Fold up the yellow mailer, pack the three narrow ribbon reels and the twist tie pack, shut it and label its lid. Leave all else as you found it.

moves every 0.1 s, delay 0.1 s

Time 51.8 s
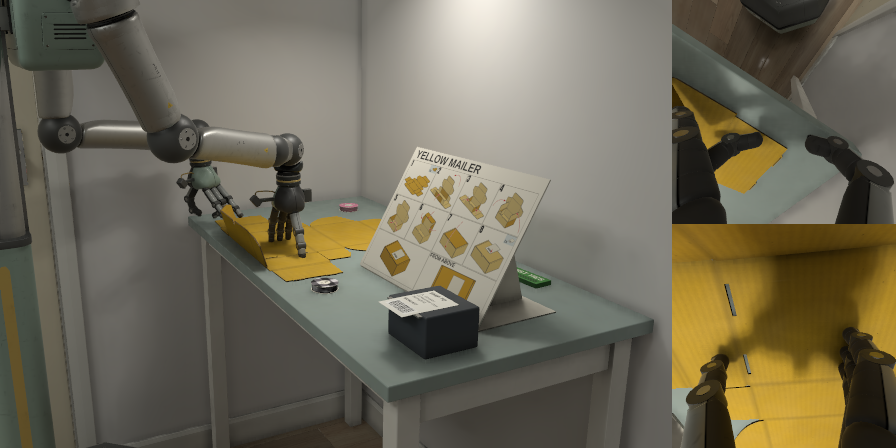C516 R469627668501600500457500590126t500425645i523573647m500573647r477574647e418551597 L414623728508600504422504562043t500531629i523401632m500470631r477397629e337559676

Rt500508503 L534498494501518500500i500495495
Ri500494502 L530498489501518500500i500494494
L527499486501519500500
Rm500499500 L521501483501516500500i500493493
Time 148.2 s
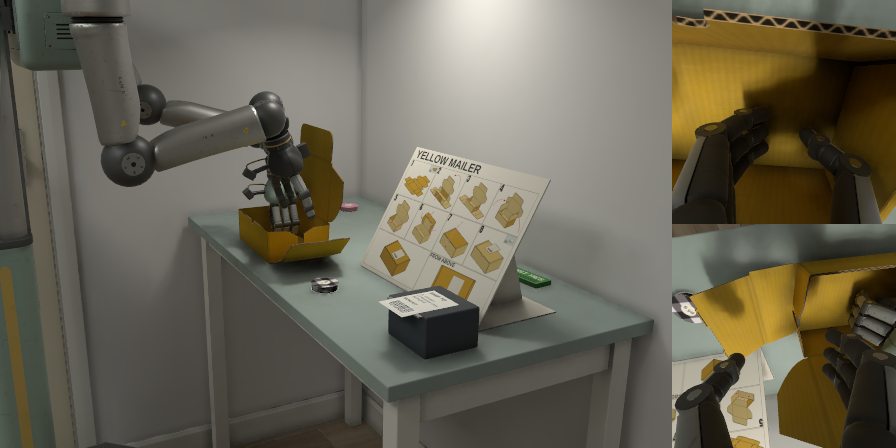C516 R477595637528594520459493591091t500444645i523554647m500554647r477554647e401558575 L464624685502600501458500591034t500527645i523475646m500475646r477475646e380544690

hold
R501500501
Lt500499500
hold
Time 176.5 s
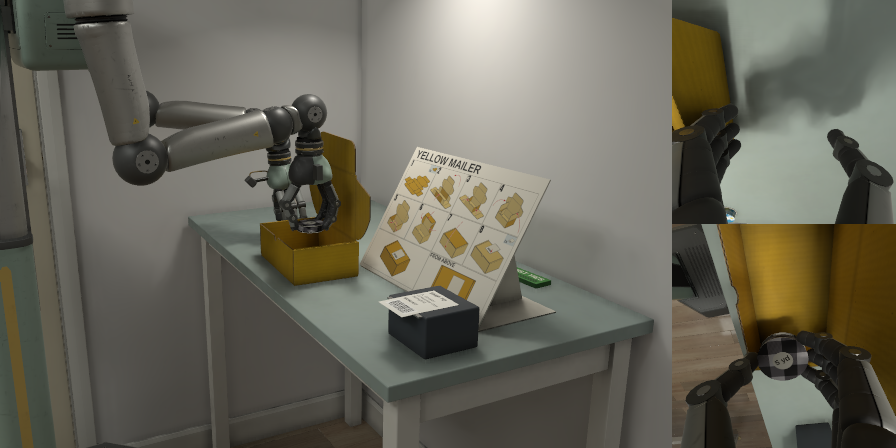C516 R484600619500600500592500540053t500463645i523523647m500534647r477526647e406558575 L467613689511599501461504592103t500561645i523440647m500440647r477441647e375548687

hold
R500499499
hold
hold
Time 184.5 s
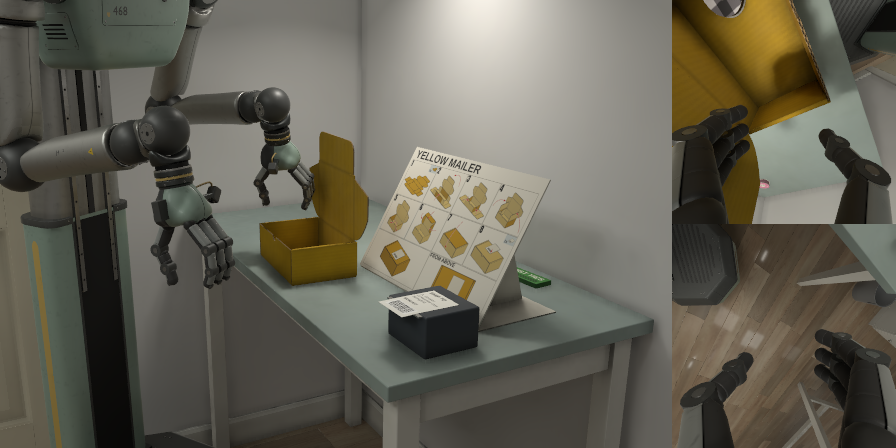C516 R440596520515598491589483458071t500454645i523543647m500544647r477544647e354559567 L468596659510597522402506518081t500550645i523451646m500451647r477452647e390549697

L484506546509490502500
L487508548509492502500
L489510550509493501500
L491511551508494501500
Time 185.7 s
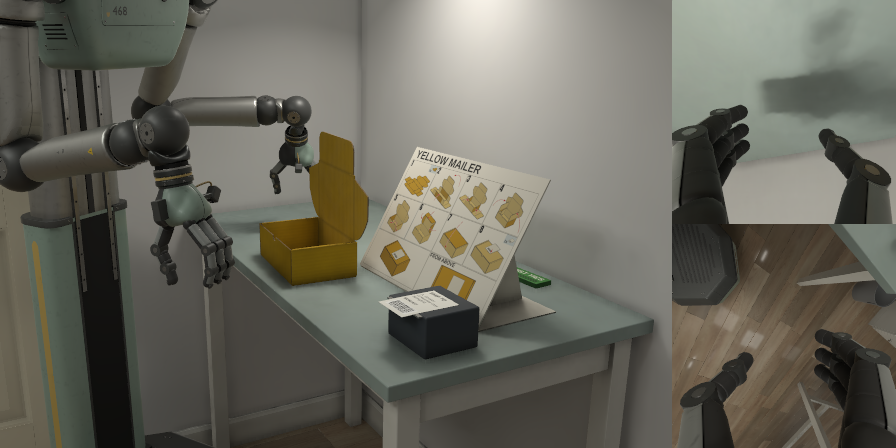C516 R440595520515598491589483458071t500454645i523543647m500544647r477544647e354559567 L477603722499595532400500497081t500550645i523451646m500451647r477452647e389552684

L535498540491501499500
L535498541491501499500
L535497541491501499500
L536496541491501499500
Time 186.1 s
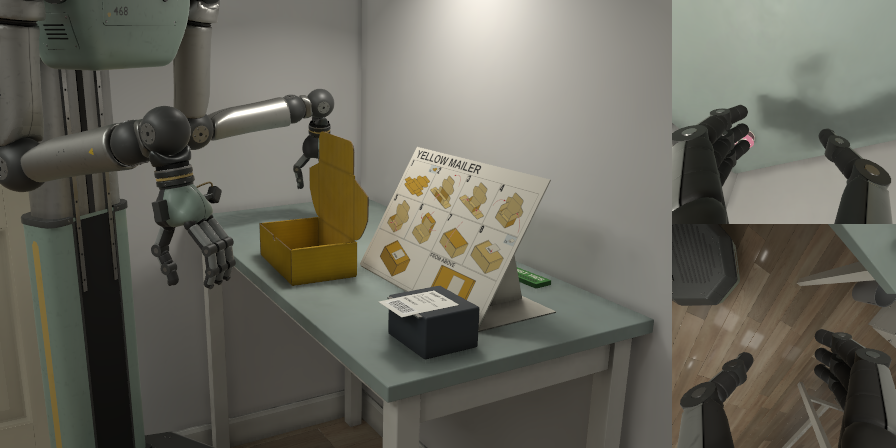C516 R440596520515598491589483458071t500454645i523543647m500544647r477544647e354559567 L490602737500598520400500497081t500550645i523451646m500451647r477452647e410558678

L535496540491501500500
L535495541491501500500
L534496541491500499500
L531496537492500499500
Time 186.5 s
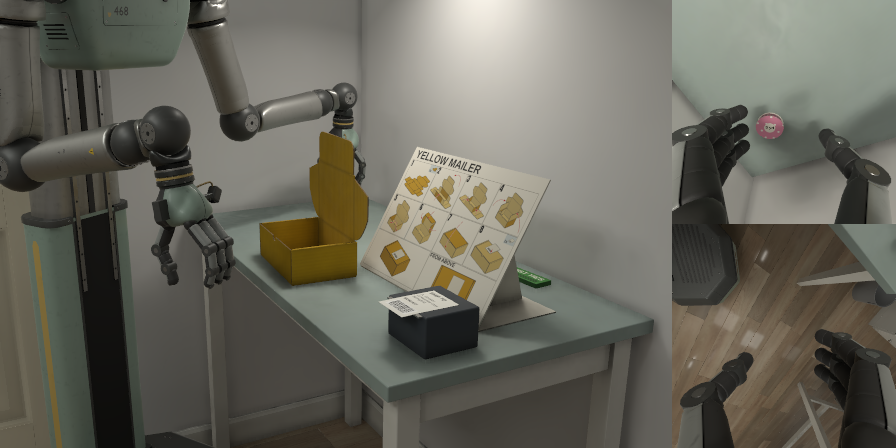C516 R440595520515598491589483458071t500454645i523543647m500544647r477544647e354559567 L508601758499600504400499498081t500550645i523451646m500451647r477452647e443552693

L518497522
L505497507
L498499499500500499500
hold
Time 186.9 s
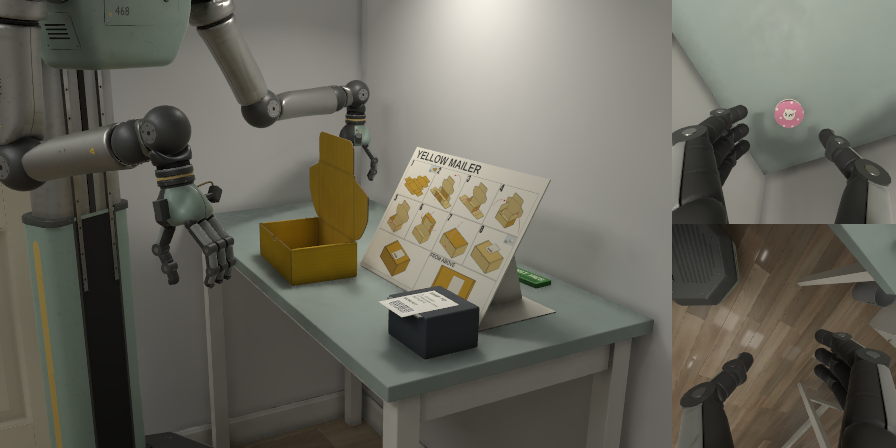C516 R440595520515598491589483458071t500454645i523543647m500544647r477544647e354559567 L513601764499600500400499499081t500550645i523451646m500451647r477452646e449547700

L499499499
hold
hold
L496513504t500499500i500502500m500501500r500501500
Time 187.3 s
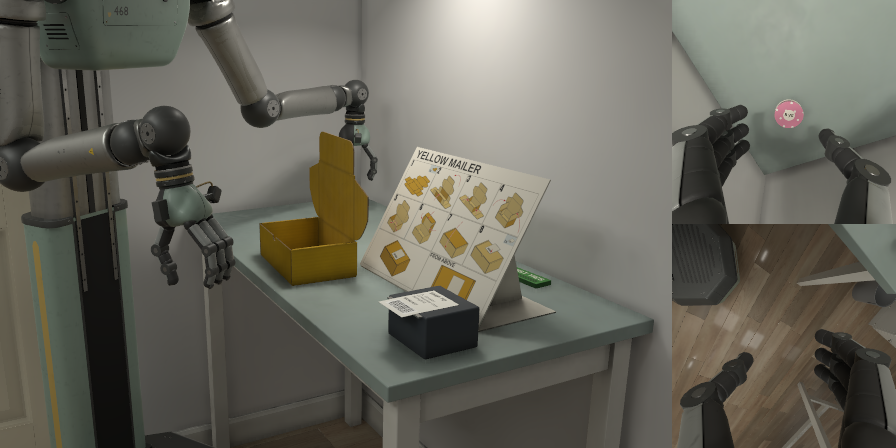C516 R440595520515598491589483458071t500454645i523543647m500544647r477544647e354559567 L513601763500600500400500499081t500550645i523451646m500451647r477452646e450547699

L493527507
L492533507
L494530506m500501500
L495528503
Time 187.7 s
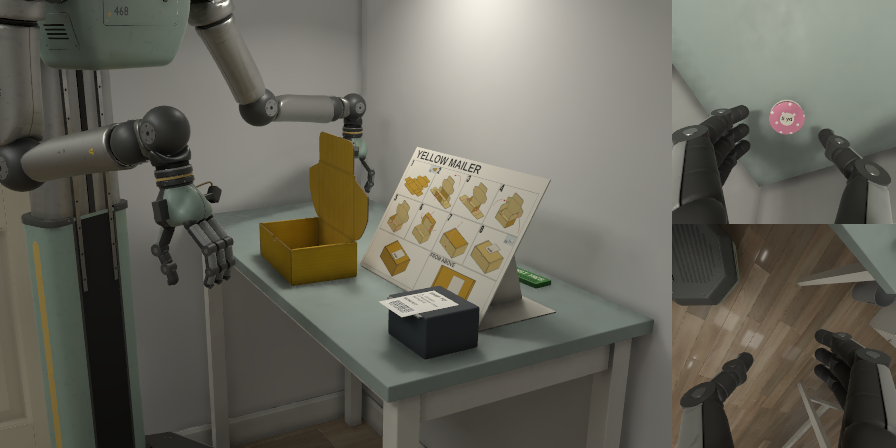C516 R440595520515598491589483458071t500454645i523543647m500544647r477544647e354559567 L511612766500600499400500499080t500550645i523452646m500452647r477452646e448547702

L497525501t500499500i500501500m500501500r500502500
L498518500t500498500i500502500r500501500
L499510500t500494500i500504500m500503500r500503500
L498507500t500498500i500502500
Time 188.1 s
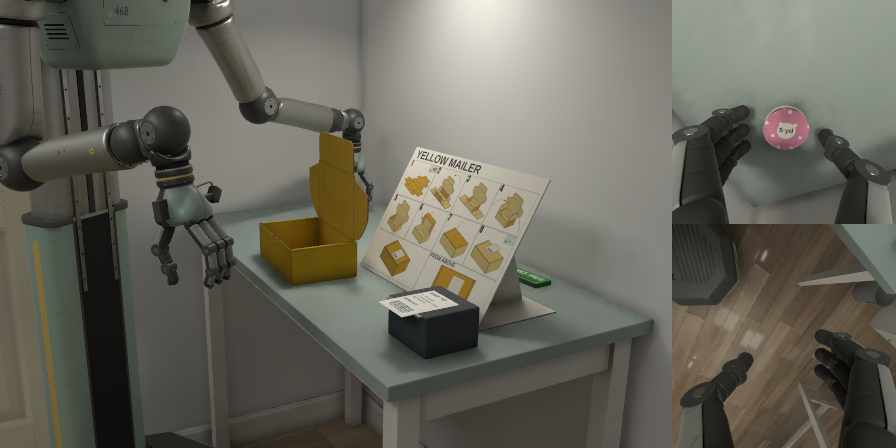C516 R440595520515598491589483458071t500454645i523543647m500544647r477544647e354559567 L511622767500600499400500499079t500549645i523454646m500452647r477453646e448546705

L498506499t500498500i500502500m500501500
L499503499t500495500i500504500m500503500r500504500
Lt500499500i500500501m500501500r500501500
Lt500497500i500502500m500503500r500502500
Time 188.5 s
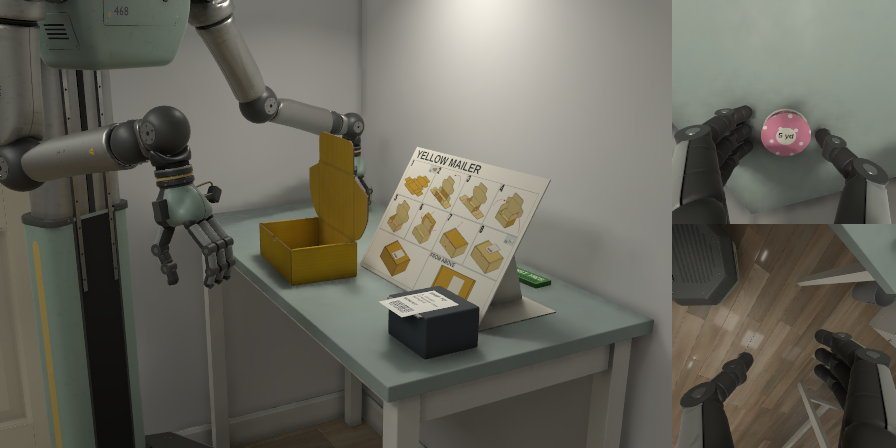C516 R440595520515598491589483458071t500454645i523543647m500544647r477544647e354559567 L511624767500600500400500499070t500544645i523457647m500456647r477457646e448545705

Lt500499500i500502500m500501500r500502500
Lt500495500i500505500m500505500r500505500
Li500505500m500505500r500505500
Lt500495500i500505500m500505500r500505500
Lt500495500i500505500m500505500r500505500
Lt500495500i500505500m500505500r500505500
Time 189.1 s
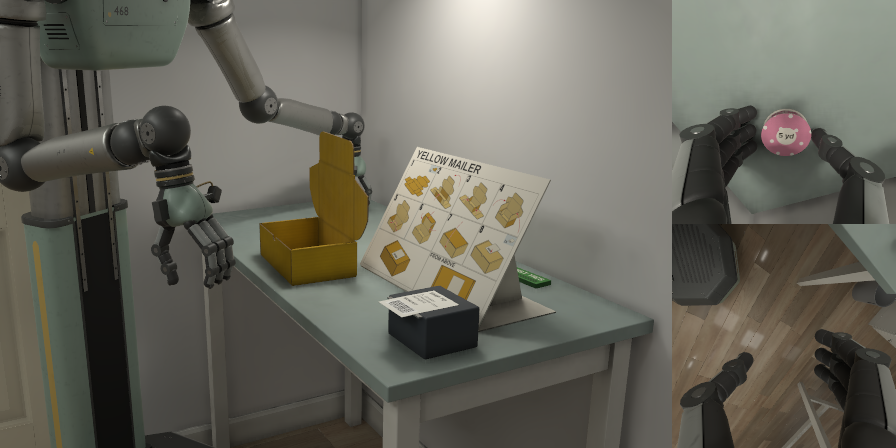C516 R440595520515598491589483458071t500454645i523543647m500544647r477544647e354559567 L510624767500600500400500499061t500540645i523462647m500461647r477462647e448545705

Lt500495500i500505500m500505500r500505500
Lt500495500i500505500m500505500r500505500
Lt500500499i500505500m500501500r500505500
Lt500501500i500505500r500505500
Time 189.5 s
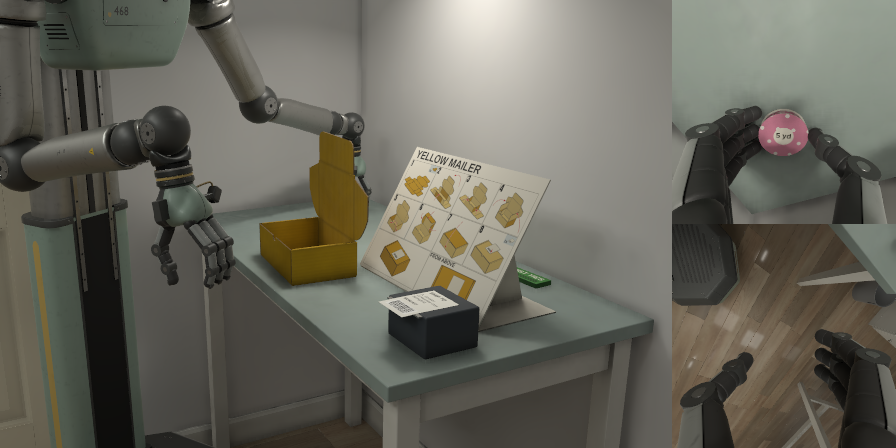C516 R440595520515598491589483458071t500454645i523543647m500544647r477544647e354559567 L511624767500600500400500499054t500537645i523467647m500464647r477467647e448545705

Li500505500r500505500
Li500505500r500505500
Li500505500r500499500
Li500505500r500499500
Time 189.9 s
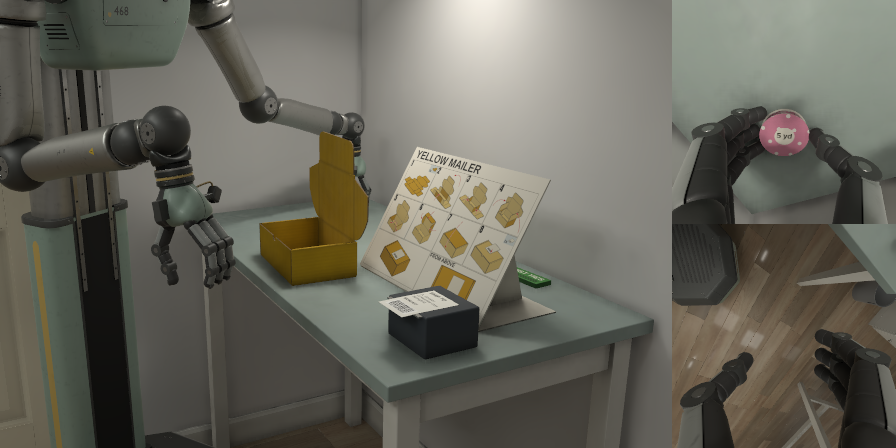C516 R440595520515598491589483458071t500454645i523543647m500544647r477544647e354559567 L511624767500600500400500499056t500538645i523473647m500464647r477471647e448545705

Li500505500
Li500505500
Lt500498500i500501500m500501500r500501500
Lt500493499i500502499m500503499r500504499
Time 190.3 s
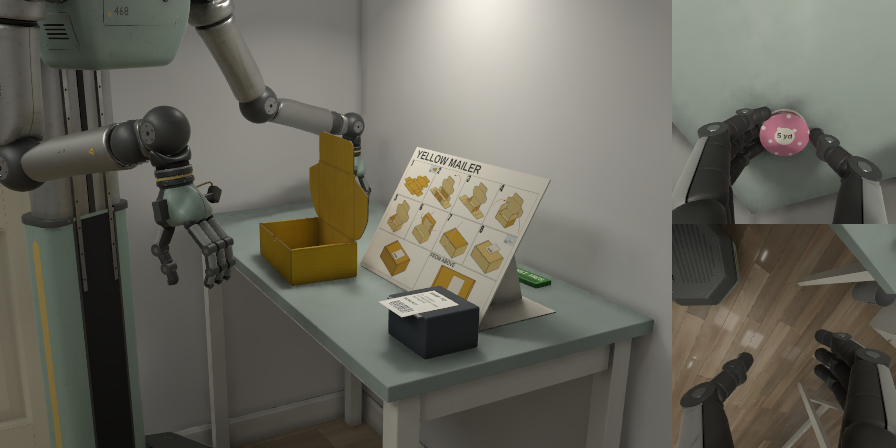C516 R440595520515598491589483458071t500454645i523543647m500544647r477544647e354559567 L511624767500600500400500499056t500538645i523477647m500465647r477470647e448545705

Lt500489498i500504498m500505499r500506499
Lt500488498i500505498m500506499
Lt500488498i500506498m500506499r500506499
Li500506499m500507499
Lr500507499
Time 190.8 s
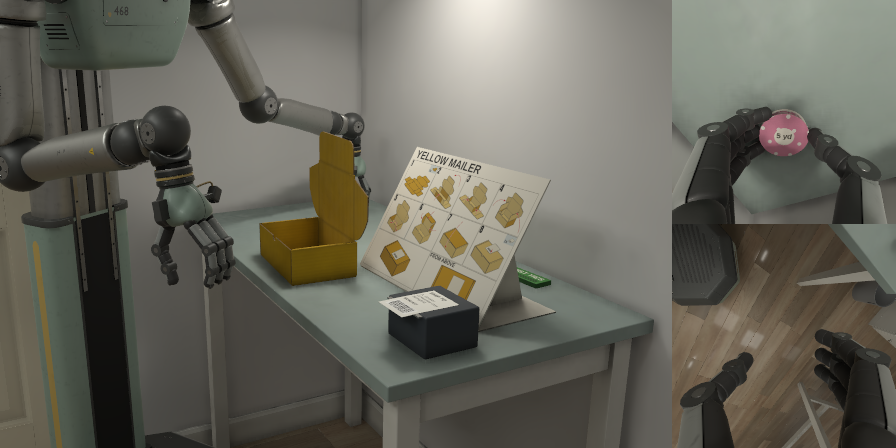C516 R440595520515598491589483458071t500454645i523543647m500544647r477544647e354559567 L510624767500600500400500499053t500536645i523478646m500466646r477471647e448545705

hold
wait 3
L498499499
hold
hold
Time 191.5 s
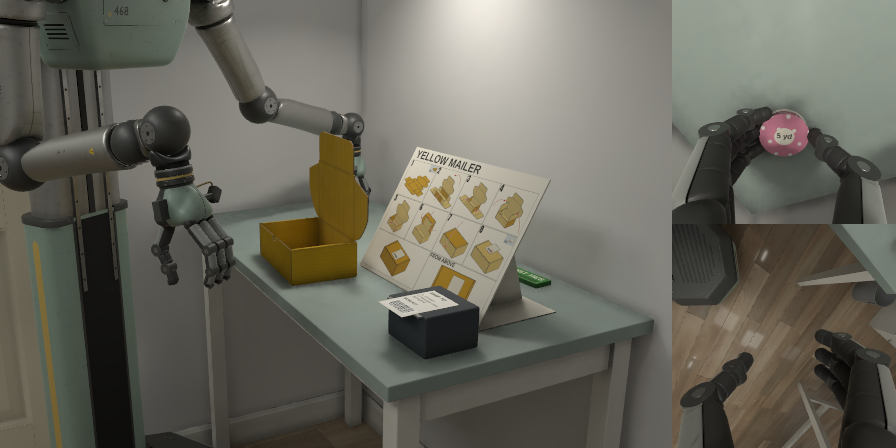C516 R440595520515598491589483458071t500454645i523543647m500544647r477544647e354559567 L510624767500600500400500499052t500536645i523478647m500466646r477472647e448546705

hold
L499481499
L498465496501500500500
L491466487502500500500
L482479475503500500500
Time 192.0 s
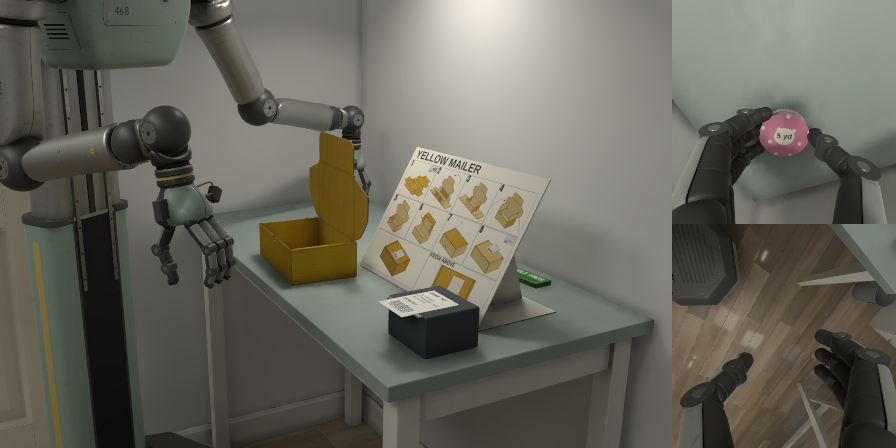C516 R440595520515598491589483458071t500454645i523543647m500544647r477544647e354559567 L510615766500600501400500499052t500536645i523478647m500466646r477472647e445549700

L475489466505500499500
L470495459506500499500
L467498456506500499500
L468498456506499499500
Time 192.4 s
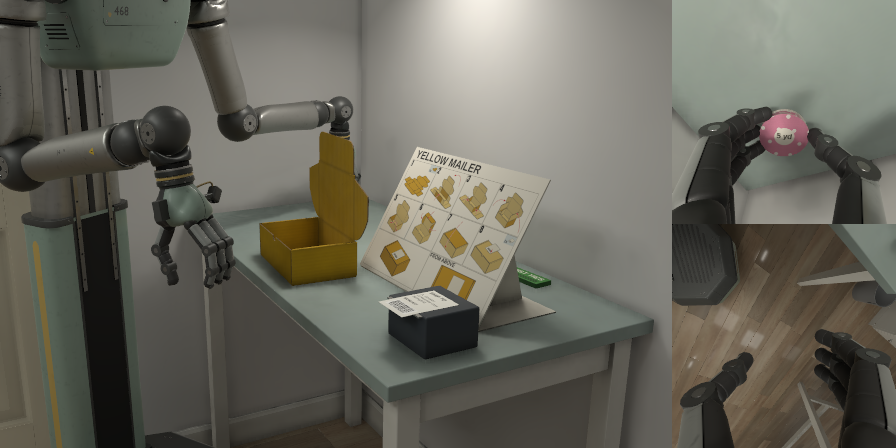C516 R440595520515598491589483458071t500454645i523543647m500544647r477544647e354559567 L501611753502600507400502499052t500536645i523478647m500466646r477472647e434556687

L469498457506499499500
L469499458506499499500
L468499458506500499500
L469498458506500499500
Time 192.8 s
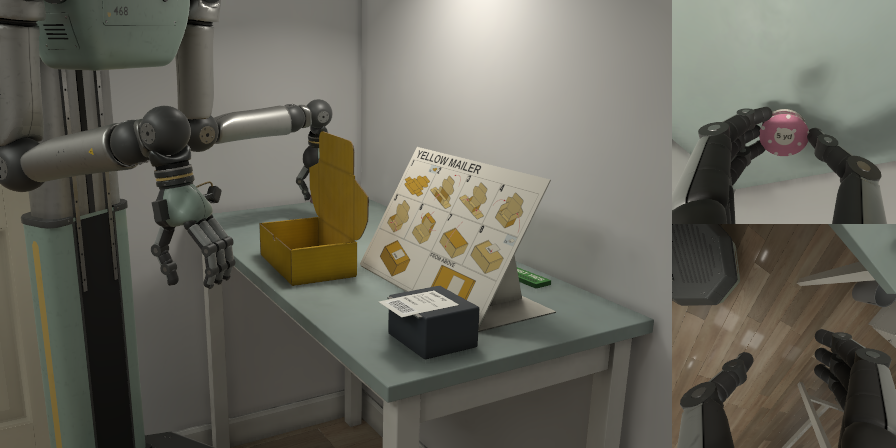C516 R440595520515598491589483458071t500454645i523543647m500544647r477544647e354559567 L487611734503599517400504498052t500536645i523478647m500466646r477472647e411558674

L469497458507499499500
L470497459507499499500
L472497459505499499500
L476495459503499499500
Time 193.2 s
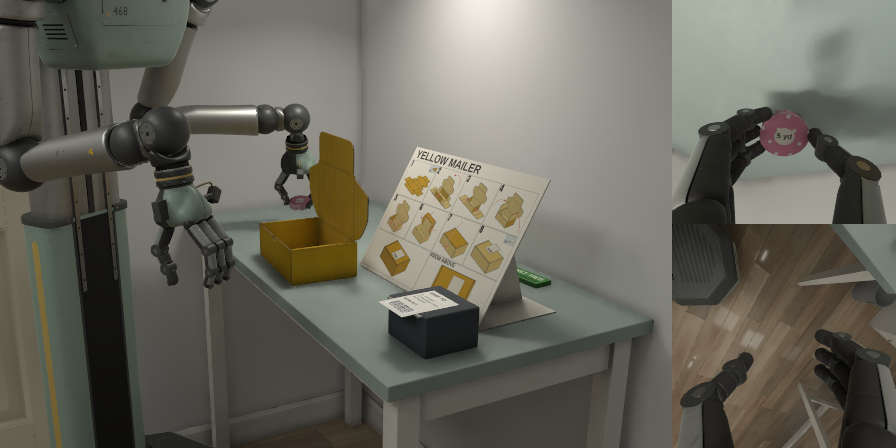C516 R440596519515598491589483458071t500454645i523543647m500544647r477544647e354559567 L474610716505596527400506498052t500536645i523478647m500466646r477472647e383550680

L482493457501498499500e484475547
L487491456499497499500e497483536
L492488454497496499500e503494518
L496485453495496499500e506504501
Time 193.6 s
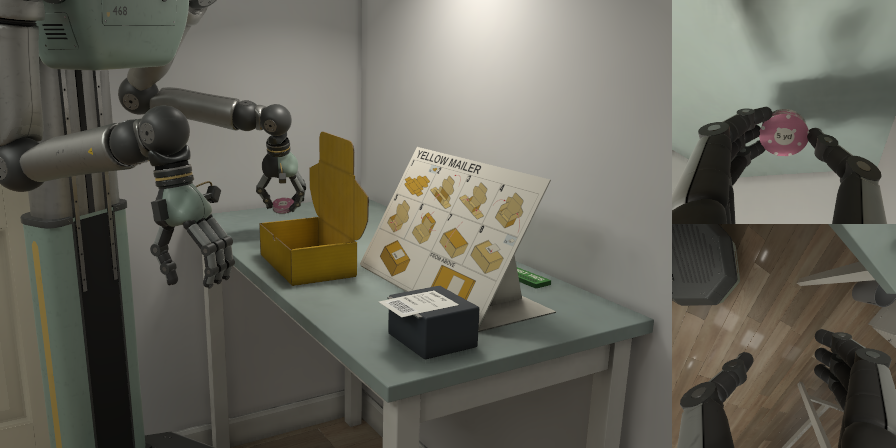C516 R440595520515598491589483458071t500454645i523543647m500544647r477544647e355559567 L465607697506596528400508495052t500536645i523478647m500466646r477472647e374538702

L501483452494495499500e507510489
L503484452493494499500e509513484
L506486452492494499500
L510489453493494500500
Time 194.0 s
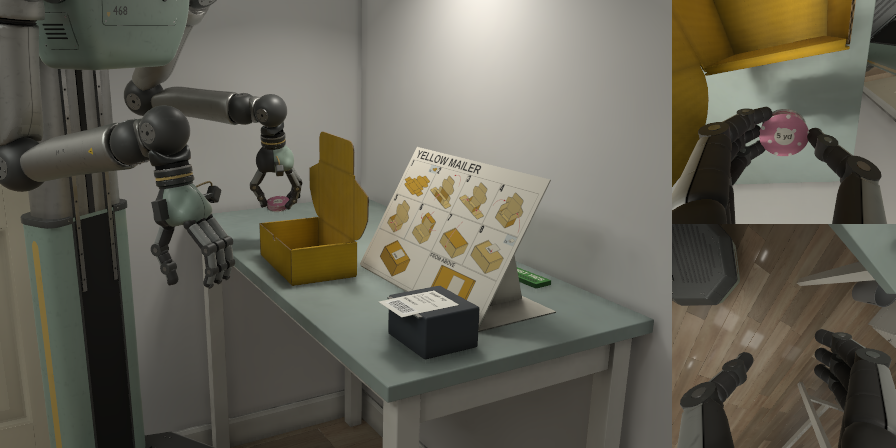C516 R440595520515598491589483458071t500454645i523543647m500544647r477544647e354559567 L464600676505598521401508486052t500536645i523478647m500466646r477472647e377541701

L514493454493493501500
L518497455493493501500
L522500454493493501500
L524501455494492501500
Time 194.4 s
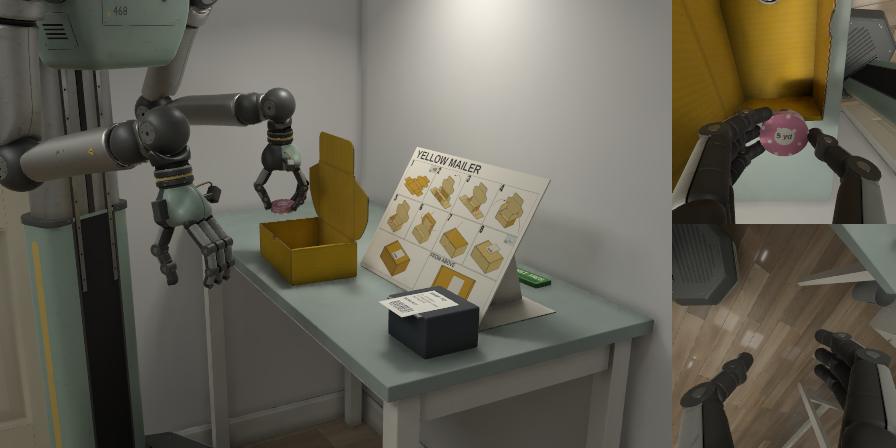C516 R440595520515598491589483458071t500454645i523543647m500544647r477544647e354559567 L469597655503599510403506476052t500536645i523478647m500466646r477472647e387550691

L524502456494492501500
L522502460494493501500
L514501474496496501500
L504499492498498500500
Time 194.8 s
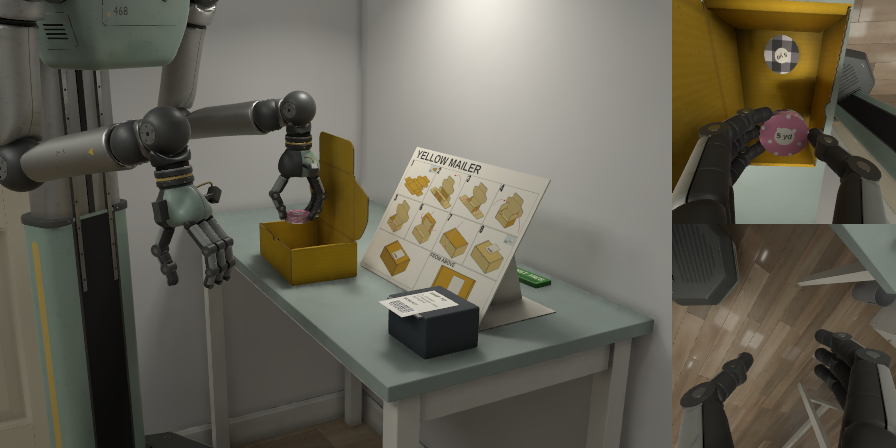C516 R440596519515598491589483458071t500454645i523543647m500544647r477544647e354559567 L479598636500600502406501465052t500536645i523478647m500466646r477472647e400556678

hold
hold
L499500501
hold
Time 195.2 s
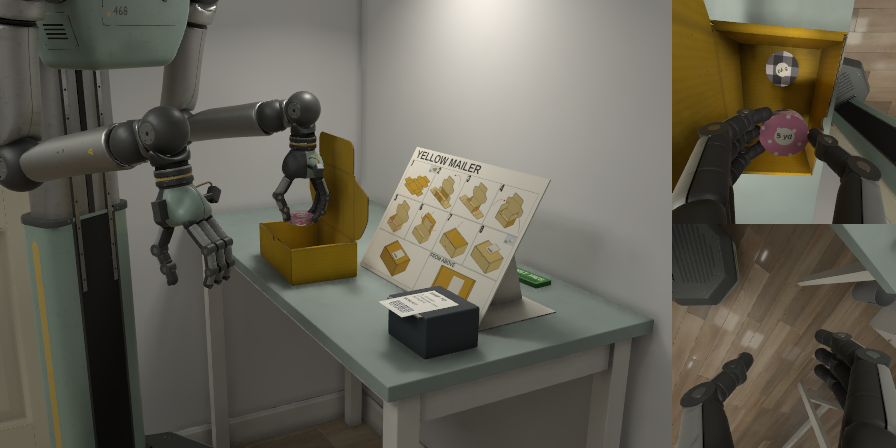C516 R440595520515598491589483458071t500454645i523543647m500544647r477544647e354559567 L480598634500600500407500463052t500536645i523478647m500466646r477472647e402557676

L500501500
L500501501
hold
hold
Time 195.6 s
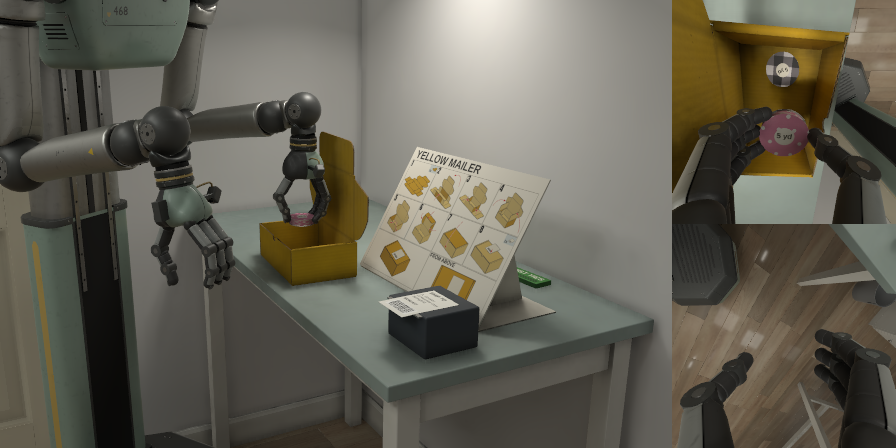C516 R440596519515598491589483458071t500454645i523543647m500544647r477544647e354559567 L481598634500600500407500463052t500536645i523478647m500466646r477472647e402557676

hold
hold
L504516501
L507533502
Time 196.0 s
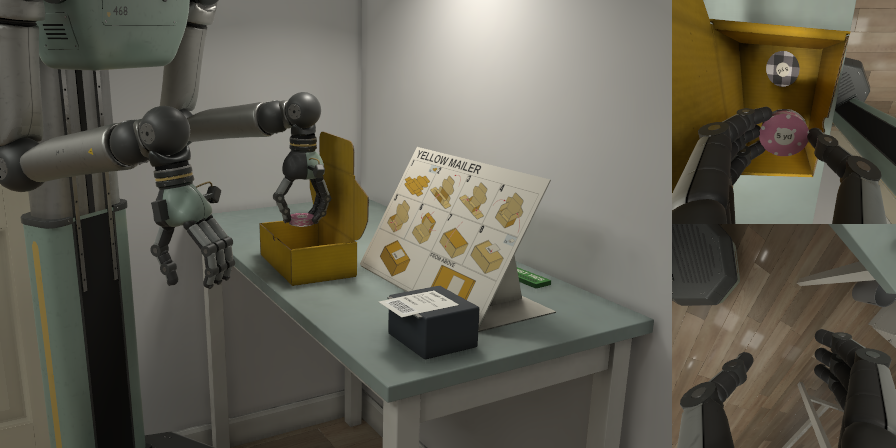C516 R440595520515598491589483458071t500454645i523543647m500544647r477544647e354559567 L481599634500600500407500463052t500536645i523478647m500466646r477472647e401557676

L506538503500501500500
L503535502
L500533501
L499530501
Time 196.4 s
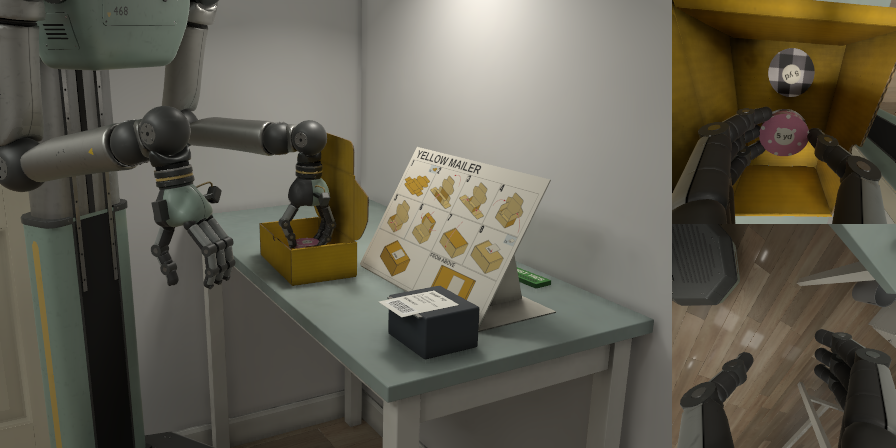C516 R440595520515598491589483458071t500454645i523543647m500544647r477544647e354559567 L484617634500600500407500464052t500536645i523478647m500466646r477472647e403557676

L499522501
L499513500t500492499i500505499m500504500r500505499
L499506500t500497500i500502500m500501500r500502500
Lt500501500i500499500m500499500r500499500
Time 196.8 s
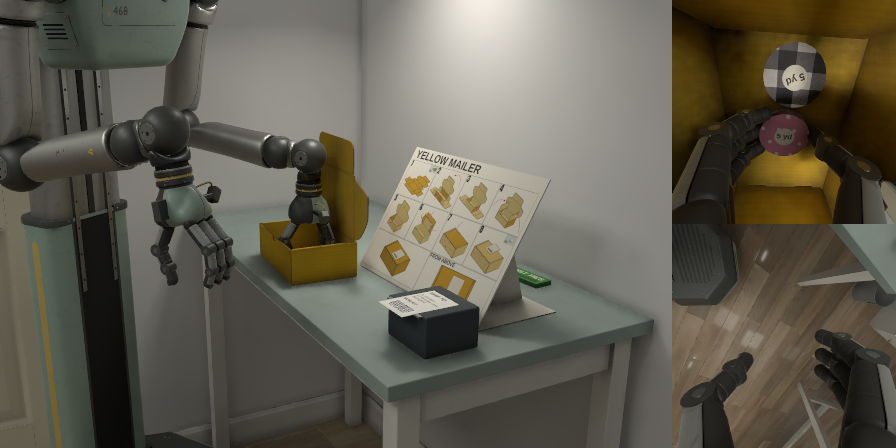C516 R440595520515598491589483458071t500454645i523543647m500544647r477544647e354559567 L484624634500600500407500464053t500537645i523478647m500466646r477472647e403557676

hold
Lt500501500i500498500m500499500r500499500
Lt500501500m500499500r500499500
Lt500503500i500496500m500497500r500497500
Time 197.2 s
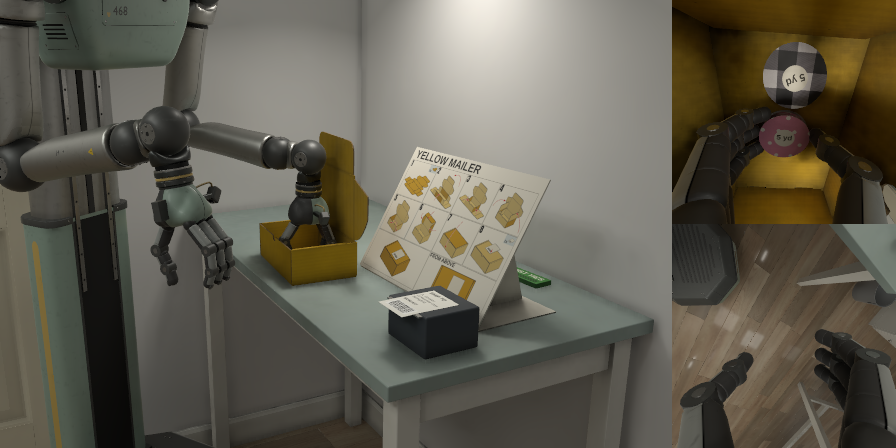C516 R440596519515598491589483458071t500454645i523543647m500544647r477544647e354559567 L484624634500600500407500464056t500538645i523476647m500464646r477470647e403557676

Lt500507500i500490500m500493500r500491500
Lt500510500i500481500m500490500r500487500
Lt500507500i500476499
Li500478498m500497500
Lt500500499i500484498
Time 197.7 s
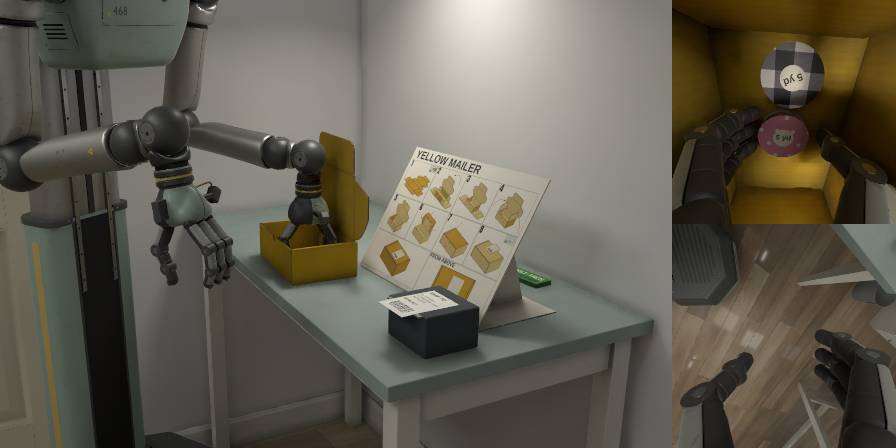C516 R440595520515598491589483458071t500454645i523543647m500544647r477544647e354559567 L484624634500600500407500464073t500546645i523457646m500455647r477458647e403557676

Lt500499500i500499500m500501500
Li500506501
Li500508501m500501500
Li500506501
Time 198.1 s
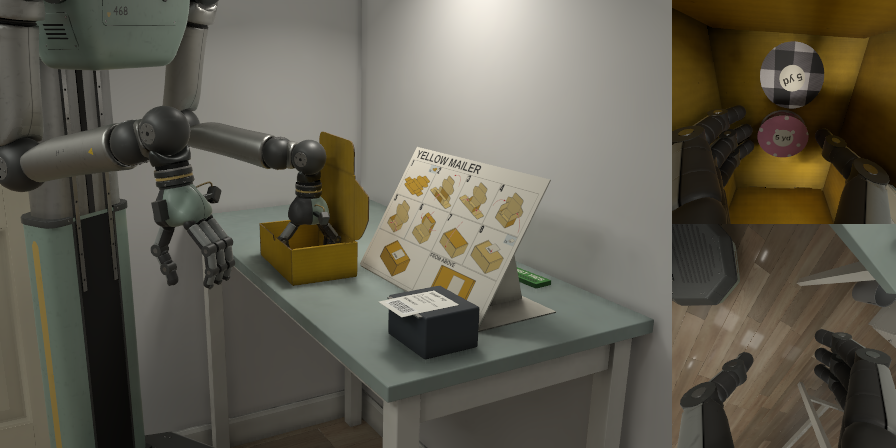C516 R440596520515598491589483458071t500454645i523543647m500544647r477544647e354559567 L484624634500600500407500464073t500546645i523451646m500455646r477457647e403557676

hold
hold
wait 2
L499499501
hold
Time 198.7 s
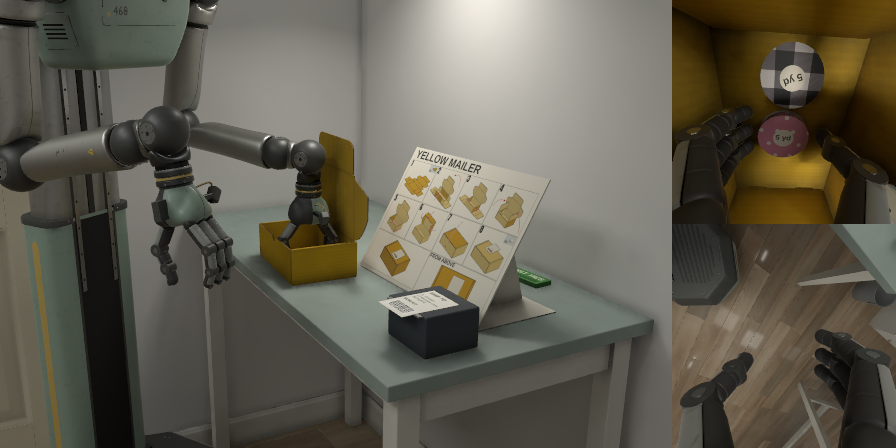C516 R440596520515598491589483458071t500454645i523543647m500544647r477544647e354559567 L484624634500600500407500464072t500546645i523457647m500456647r477457647e403557676

L499499500
hold
L499499500
L499488500t500503500i500496500m500497500r500496500
L500468500t500505500i500494500m500495500r500494500
L500454500i500495500
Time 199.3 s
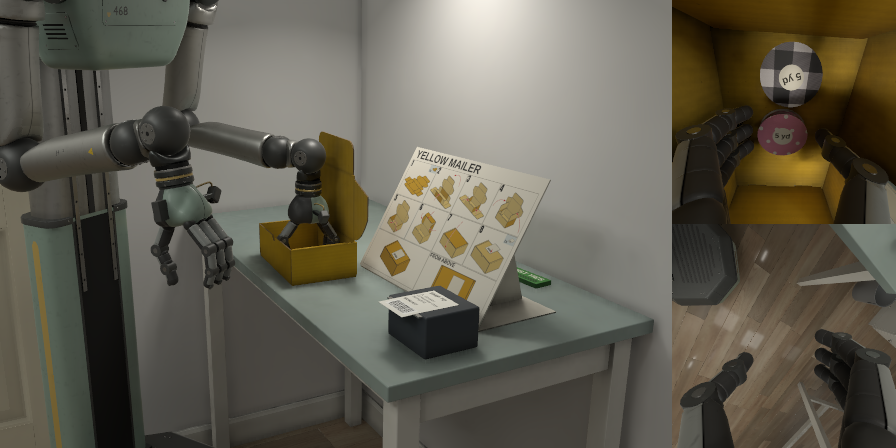C516 R440596520515598491589483458071t500454645i523543647m500544647r477544647e354559567 L484622634500600500407500464072t500546645i523456647m500456647r477456647e403557677

L500449501
L495455507e496500495
L488468518500499500500e486497499
L481481529e474493506
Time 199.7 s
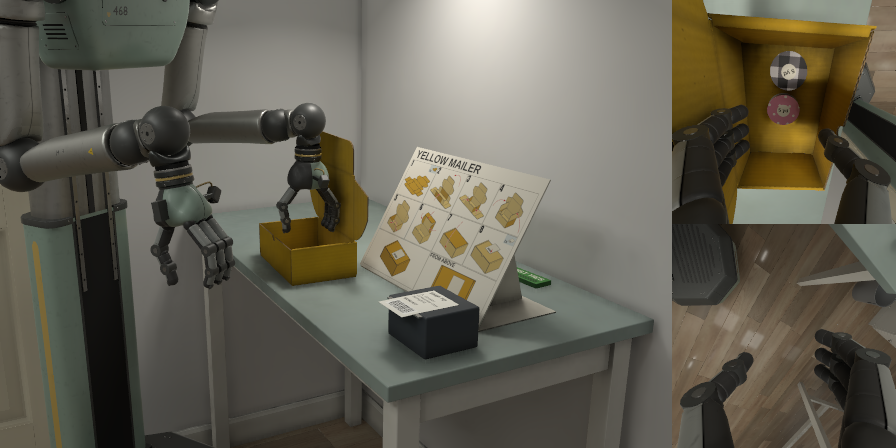C516 R440596520515598491589483458071t500454645i523543647m500544647r477544647e354559567 L483602636500600500407500464081t500550645i523452647m500451647r477451647e402557676

L475490539501499499500e464488509
L472496545502499499500
L474499546503500500500
L477501546505503501500
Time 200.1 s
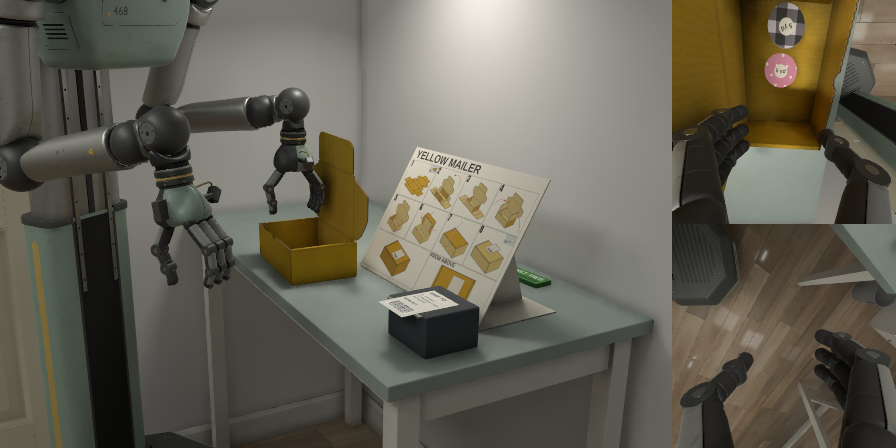C516 R440595520515598491589483458071t500454645i523543647m500544647r477544647e354559567 L472597654502600501407502462081t500550645i523452647m500451647r477451647e383550679

L480504546507506501500
L482507547510508502500
L484510549512509503500
L486511550512510504500
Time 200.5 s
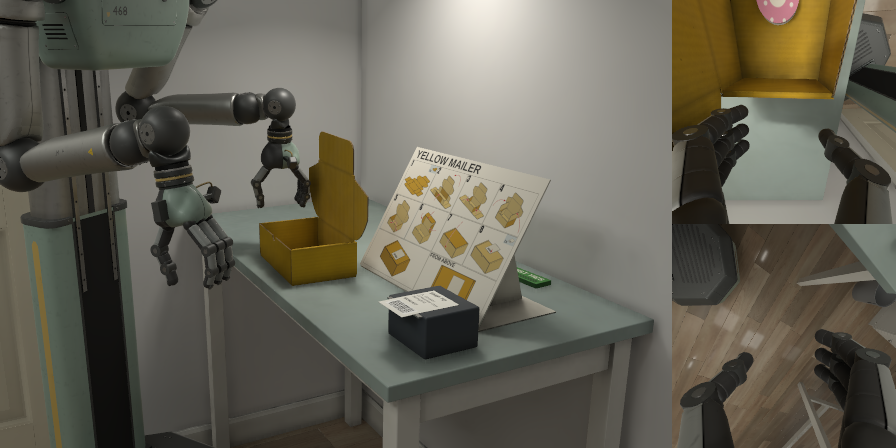C516 R440596519515598491589483458071t500454645i523543647m500544647r477544647e355559567 L465599671501599511405504470081t500550645i523452647m500451647r477451647e376546685

L488511549512511504500
L493510547512512502500
L500509544510512500500
L510507541507511499500
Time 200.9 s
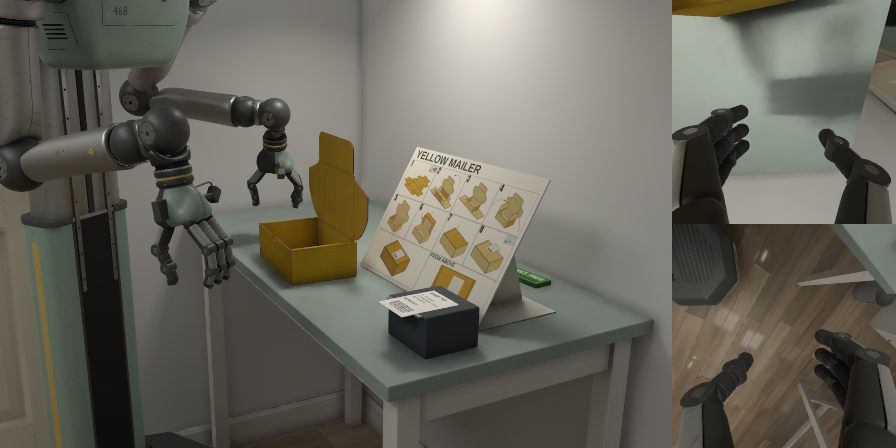C516 R440595520515598491589483458071t500454645i523543647m500544647r477544647e355559567 L461604692499596529401504486081t500550645i523452647m500451647r477451647e375539701

L519504537505510497500
L528502534503510494500
L535502531501511492500
L540501529500511492500
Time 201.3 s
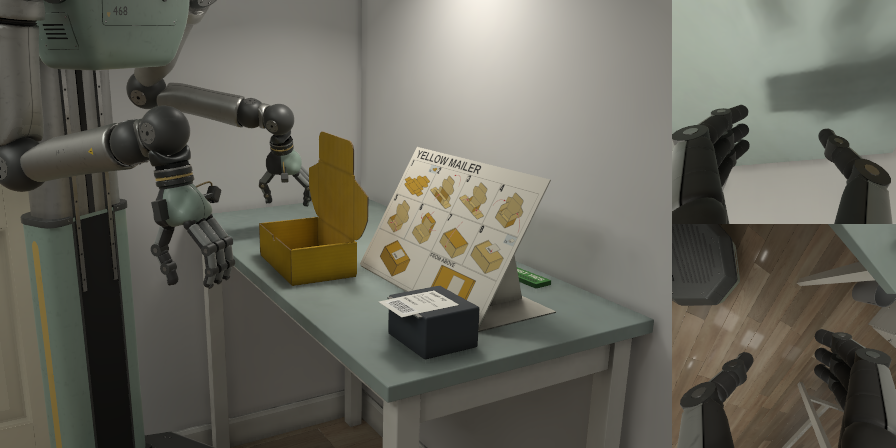C516 R440595520515598491589483458071t500454645i523543647m500544647r477544647e355559567 L471607710511593536401510505081t500550645i523451647m500451647r477451647e378538707

L542500528500510492500
L542500522499510493500
L542500515498510495500e529521485
L542499504497509498500
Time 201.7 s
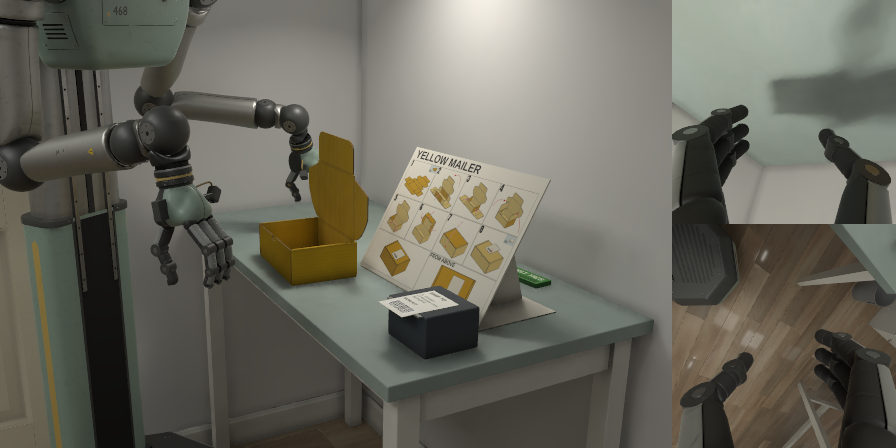C516 R440595520515598491589483458071t500454645i523543647m500544647r477544647e354559567 L490607721526591532404520520081t500550645i523451647m500451647r477451647e388547699

L543498495497508501500
L543498485496508503500
L544497477495508505500
L545497472495508507500
